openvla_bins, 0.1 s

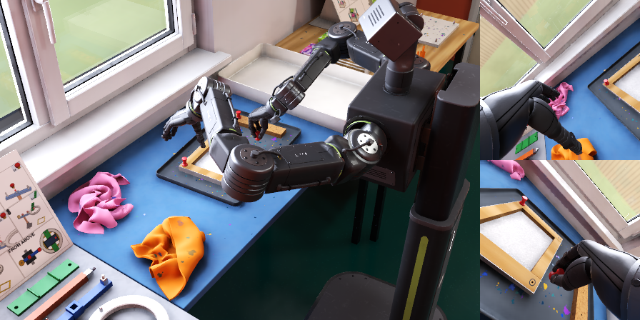R 57 -81 1946, -1 78 63, -87 -32 38, 3, tips 13 30 105, 17 47 105, 4 46 106, -11 39 102, -23 41 92. L -141 -55 1618, 2 79 61, 86 30 -41, 81, tips 13 10 103, 18 -89 104, 3 -90 105, -11 -90 102, -24 -88 86. Base. Camera 1193, -1 -79 -61

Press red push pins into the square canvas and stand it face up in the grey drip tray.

128 133 127 128 128 128 0 128 128 128 128 128 128 128 128 128 128 128 128 128 128 128 128 128 128 128 128 128 255 128 128 128 128 128 128 128 128 128 128 128 128 128 128 128 128 128 128
